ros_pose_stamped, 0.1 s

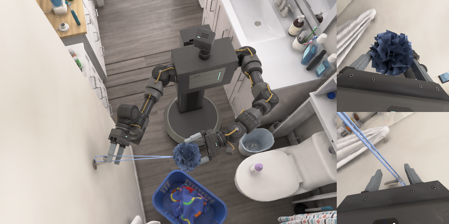R 569 -557 1499, 87 -47 -12, 2 -22 97, 62. L 609 -241 1476, 19 -98 4, -74 -12 67, 103. Camera 855 -358 2559, -38 6 -92, 23 97 -4
right_pose: {position: {x: 0.5692, y: -0.5572, z: 1.4987}, orientation: {x: 0.677, y: 0.323, z: 0.391, w: 0.533}}
right_gripper: {position: 0.0618}
left_pose: {position: {x: 0.6092, y: -0.2405, z: 1.4762}, orientation: {x: 0.658, y: -0.222, z: 0.354, w: 0.627}}
left_gripper: {position: 0.1031}

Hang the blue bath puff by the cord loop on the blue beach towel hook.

right_pose: {position: {x: 0.5701, y: -0.5568, z: 1.4984}, orientation: {x: 0.624, y: 0.416, z: 0.312, w: 0.583}}
right_gripper: {position: 0.0348}
left_pose: {position: {x: 0.6102, y: -0.2399, z: 1.4758}, orientation: {x: 0.657, y: -0.222, z: 0.354, w: 0.627}}
left_gripper: {position: 0.0944}
